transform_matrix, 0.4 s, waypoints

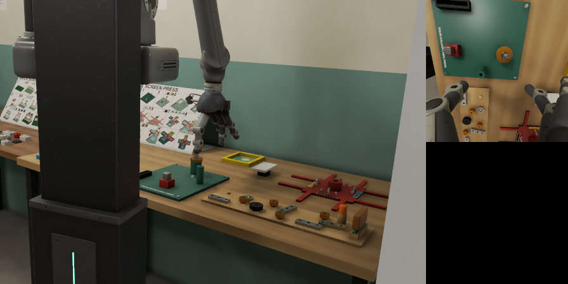R 463 -82 943, 0 0 -100, 97 -24 0, 120, tips 0 -73 176, 30 125 157, 0 71 178, -30 123 159. Base. Camera -848 -532 1267, 92 31 -22, 33 -94 5
matrix: 0.237 0.971 0.000 0.463 0.971 -0.237 0.003 -0.082 0.003 -0.001 -1.000 0.943; gripper: 0.120; thumb: 0.000 -0.073 0.176; index: 0.030 0.125 0.157; middle: 0.000 0.071 0.178; ring: -0.030 0.123 0.159
base: 0.000 0.000 0.000

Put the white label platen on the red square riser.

matrix: 0.238 0.971 0.006 0.576 0.971 -0.238 -0.002 -0.173 0.000 0.006 -1.000 0.918; gripper: 0.121; thumb: 0.000 -0.074 0.176; ring: -0.030 0.125 0.156
